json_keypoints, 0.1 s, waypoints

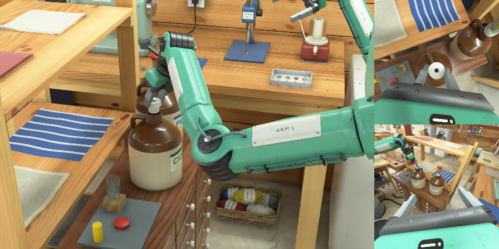R 393 -543 437, 80 48 -36, 59 -76 28, 110. L 706 -124 266, 40 -22 -89, -51 -86 -1, 40. Base. Camera 268 1175 928, 22 -85 -48, -97 -25 0
{"right": {"points": [296.8, -600.3, 480.2, 354.5, -493.3, 418.2, 430.6, -592.1, 454.9]}, "left": {"points": [658.1, -97.0, 372.5, 690.7, -149.7, 265.5, 721.3, -97.6, 266.2]}, "base": [0.0, 0.0, 0.000]}

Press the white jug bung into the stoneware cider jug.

{"right": {"points": [297.0, -601.0, 479.7, 354.8, -494.1, 417.8, 430.9, -592.8, 454.6]}, "left": {"points": [658.1, -97.2, 361.6, 693.7, -144.3, 254.3, 717.8, -101.9, 254.8]}, "base": [-0.1, 0.3, 0.000]}
